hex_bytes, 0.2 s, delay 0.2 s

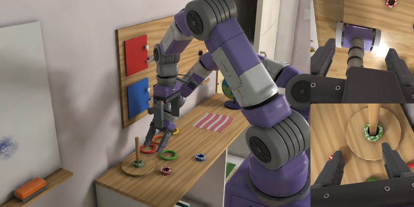R -24 694 1242, -43 81 -40, -68 -1 73, 68. L 30 480 1055, 0 100 0, 55 0 83, 94. Camera 782, -1 37 93, 100 2 0

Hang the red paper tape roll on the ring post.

7C76CB8DA8957FE712463800801800800800800000
